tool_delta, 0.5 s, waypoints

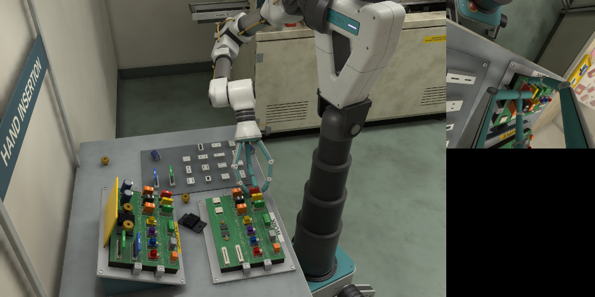R 88 850 897, 12 77 -62, 10 -63 -77, 39, tips 0 24 184, 24 12 200, -24 10 200. Base. Camera 892, 0 61 79, 100 1 0

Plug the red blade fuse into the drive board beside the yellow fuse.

R479524466511500491488t500474514i500500500m500502500 B500500500
